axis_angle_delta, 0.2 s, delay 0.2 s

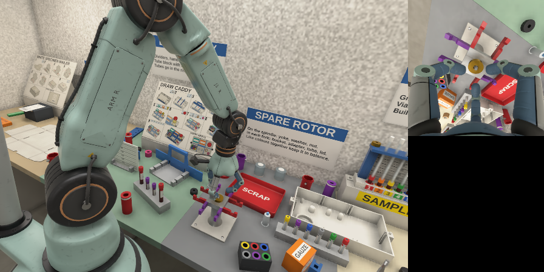R 322 -182 987, -1 0 -100, 100 -1 -1, 40, tips 0 -28 132, 25 13 132, -24 13 132. Base. Camera -235 -369 1474, 81 38 -44, 46 -89 8

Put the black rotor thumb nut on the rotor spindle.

position: 0.0 0.0 2.1; rotation: 0.45 0.80 -0.39 0.1; gripper: 4.2; thumb: 0.0 0.0 0.1; index: 0.0 0.1 0.1; middle: -0.1 0.1 0.1
